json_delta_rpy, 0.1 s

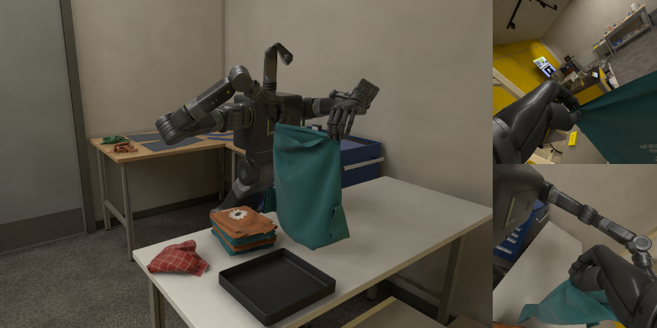R 288 -219 1239, 3 26 -97, 13 96 26, 0, tips 16 49 121, 21 56 126, 4 55 126, -12 50 121, -27 51 109. L 566 -217 1240, 12 -45 -88, -23 85 -47, 0, tips 17 -42 122, 22 -57 125, 5 -57 125, -13 -53 122, -28 -54 110. Base. Camera 1303 -1098 1482, -77 57 -29, 59 81 2

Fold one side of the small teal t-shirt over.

{"right": {"position": {"x": -0.2, "y": 5.8, "z": -3.6}, "grip": 0.01}, "left": {"position": {"x": -0.3, "y": 5.8, "z": -3.3}}}
